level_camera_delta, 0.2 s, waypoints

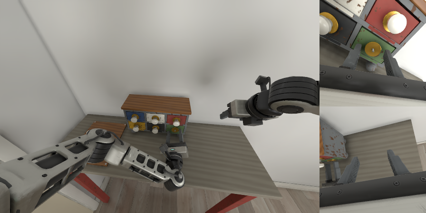R 282 292 306, 7 83 56, 99 0 -11, 62. L 76 448 351, 12 1 99, 93 -34 -11, 50. Base. Camera 527, 0 62 79, 100 0 0

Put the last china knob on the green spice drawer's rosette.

R500500500 L480499478494500498500 B500500500
